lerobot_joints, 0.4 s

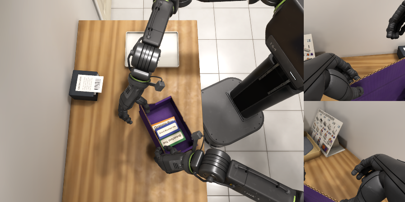R joints 85 32 -77 82 77 -57 58, 641 -48 320, -9 50 -86, 100 6 -7, 50, tips 13 8 105, 18 71 105, 3 71 105, -10 71 102, -23 73 92. L joints 88 42 -90 95 71 -45 68, 614 80 276, -2 -50 -87, -100 4 0, 7, tips 12 -30 104, 18 -50 105, 3 -48 105, -11 -47 102, -23 -50 92. Torso joints 841. Base. Camera 666 109 1056, -11 -24 -96, -90 43 0
{"right_j1.pos": 85.3, "right_j2.pos": 32.2, "right_j3.pos": -76.6, "right_j4.pos": 82.1, "right_j5.pos": 76.6, "right_j6.pos": -57.4, "right_j7.pos": 58.3, "right_grip.pos": 62, "right_thumb_x.pos": 13.0, "right_thumb_y.pos": 8.0, "right_thumb_z.pos": 104.6, "right_index_x.pos": 18.0, "right_index_y.pos": 71.1, "right_index_z.pos": 105.5, "right_middle_x.pos": 3.1, "right_middle_y.pos": 70.9, "right_middle_z.pos": 104.9, "right_ring_x.pos": -10.3, "right_ring_y.pos": 71.4, "right_ring_z.pos": 102.3, "right_little_x.pos": -23.1, "right_little_y.pos": 73.0, "right_little_z.pos": 91.6, "left_j1.pos": 88.2, "left_j2.pos": 42.3, "left_j3.pos": -90.4, "left_j4.pos": 95.0, "left_j5.pos": 70.7, "left_j6.pos": -44.9, "left_j7.pos": 68.3, "left_grip.pos": 8, "left_thumb_x.pos": 12.5, "left_thumb_y.pos": -29.8, "left_thumb_z.pos": 104.4, "left_index_x.pos": 17.8, "left_index_y.pos": -50.0, "left_index_z.pos": 105.2, "left_middle_x.pos": 3.1, "left_middle_y.pos": -48.4, "left_middle_z.pos": 105.4, "left_ring_x.pos": -10.8, "left_ring_y.pos": -47.4, "left_ring_z.pos": 102.5, "left_little_x.pos": -23.2, "left_little_y.pos": -50.2, "left_little_z.pos": 91.6, "t1.pos": 840.9, "forward.pos": 0.0, "left.pos": 0.0, "turn_left.pos": 0.0}

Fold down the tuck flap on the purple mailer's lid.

{"right_j1.pos": 85.3, "right_j2.pos": 32.2, "right_j3.pos": -76.6, "right_j4.pos": 82.1, "right_j5.pos": 76.6, "right_j6.pos": -57.4, "right_j7.pos": 58.3, "right_grip.pos": 62, "right_thumb_x.pos": 13.0, "right_thumb_y.pos": 8.0, "right_thumb_z.pos": 104.6, "right_index_x.pos": 18.0, "right_index_y.pos": 71.2, "right_index_z.pos": 105.5, "right_middle_x.pos": 3.1, "right_middle_y.pos": 71.4, "right_middle_z.pos": 104.9, "right_ring_x.pos": -10.2, "right_ring_y.pos": 71.6, "right_ring_z.pos": 102.3, "right_little_x.pos": -22.8, "right_little_y.pos": 72.1, "right_little_z.pos": 91.8, "left_j1.pos": 88.2, "left_j2.pos": 42.3, "left_j3.pos": -90.4, "left_j4.pos": 95.0, "left_j5.pos": 70.7, "left_j6.pos": -44.9, "left_j7.pos": 68.4, "left_grip.pos": 0, "left_thumb_x.pos": 13.0, "left_thumb_y.pos": -36.7, "left_thumb_z.pos": 103.6, "left_index_x.pos": 17.8, "left_index_y.pos": -43.4, "left_index_z.pos": 105.3, "left_middle_x.pos": 3.1, "left_middle_y.pos": -42.0, "left_middle_z.pos": 105.5, "left_ring_x.pos": -10.8, "left_ring_y.pos": -42.4, "left_ring_z.pos": 102.5, "left_little_x.pos": -23.2, "left_little_y.pos": -42.8, "left_little_z.pos": 91.7, "t1.pos": 841.0, "forward.pos": 0.1, "left.pos": 0.0, "turn_left.pos": 0.0}
